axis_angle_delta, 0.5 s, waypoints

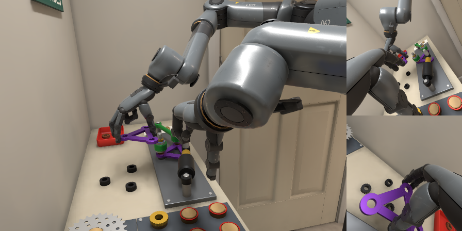R 643 -103 122, 0 0 -100, 99 13 0, 84, tips 16 -4 124, 28 97 125, 6 96 125, -13 42 57. L 518 150 182, 8 -33 -94, -25 91 -34, 96, tips 17 13 122, 29 -106 123, 6 -108 124, -13 -40 67. Base. Camera 602 582 395, -10 -95 -31, -99 12 -5

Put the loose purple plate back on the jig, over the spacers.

right position: -9.4 -5.2 -0.3; rotation: 0.02 0.60 0.80 0.6; gripper: 6.9; thumb: 0.1 2.0 0.2; index: -0.1 -1.0 0.1; middle: 0.0 -1.1 0.0; ring: 0.0 -0.1 0.0
left position: -0.1 -0.1 0.1; rotation: 0.78 -0.63 -0.02 0.2; thumb: 0.0 0.0 0.0; index: 0.0 0.1 0.0; middle: 0.0 0.0 0.0; ring: 0.0 0.0 0.0
base: 0.0 0.0 -0.1
